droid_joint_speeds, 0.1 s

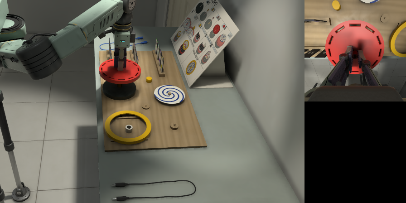R joints 69 112 -71 116 -62 97 -127, 616 -36 125, 0 -1 -100, -1 -100 1, 12. Torso joints 588. Base. Camera 510 -1135 826, 17 77 -61, 99 -15 9

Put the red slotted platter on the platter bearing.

[0.00, -0.07, -0.10, 0.10, -0.10, -0.09, 0.03, 0.94, -0.001, 0.000, 0.000, 0.00]
